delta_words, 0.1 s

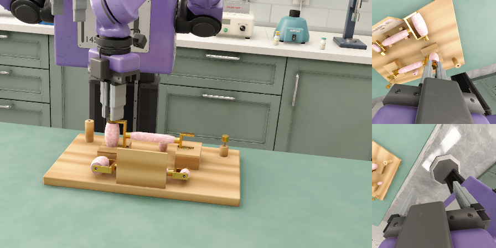R -270 182 1188, 0 100 0, -67 0 74, 94. L -122 329 919, 0 100 0, -78 0 63, 13. Camera 437, 3 35 94, 100 -7 0

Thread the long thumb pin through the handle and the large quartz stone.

R right 1 near 1 L down 1 near 1 cw 27 close 13
